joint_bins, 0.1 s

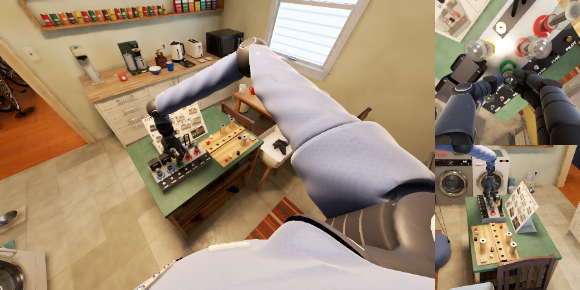R joints 95 10 -117 95 -65 2 -70, 734 70 988, -1 -3 -100, -44 -90 3, 15, tips 0 -18 175, 15 19 178, -15 18 177. Torso joints 906. Base. Head -17 49. Camera 149 -10 1722, 62 -20 -76, -29 -96 1

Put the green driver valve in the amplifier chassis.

127 128 128 127 128 128 127 0 128 128 128 128 128 128 128 128 128 128 128 128 128 128 128
